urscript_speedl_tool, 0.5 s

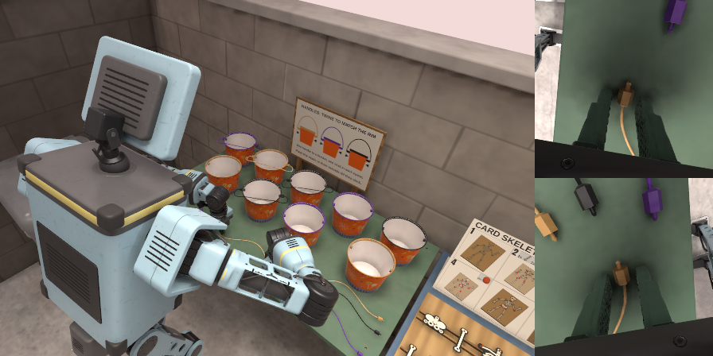R 85 1069 714, 1 100 -1, -65 0 -76, 25. L -143 1069 907, 0 100 0, 64 0 77, 25. Base. Camera 1081, 3 64 77, 100 -5 0

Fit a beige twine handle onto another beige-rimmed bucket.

speedl(in_tool([0.000, 0.001, -0.004, 0.00, 0.00, 0.00]), a=5) # right
rq_move(254) # right
speedl(in_tool([0.000, 0.000, -0.003, 0.00, 0.00, 0.00]), a=5) # left
rq_move(254) # left
set_base([0.000, 0.000, 0.000])
